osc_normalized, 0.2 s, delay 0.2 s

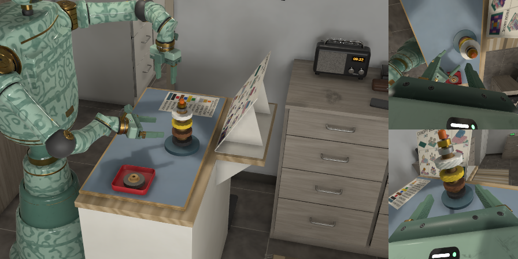R 462 79 121, 80 55 -25, 57 -82 1, 100. L 479 150 300, 0 0 -100, 94 -34 0, 59. Base. Camera 1062 -1537 1245, -22 80 -55, 96 28 1

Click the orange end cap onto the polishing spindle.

[-0.004, -0.001, 0.006, -0.002, 0.004, -0.014, -0.82, 0.000, 0.000, 0.000, 0.000, 0.000, 0.000, -0.08, 0.000, 0.000, 0.000]
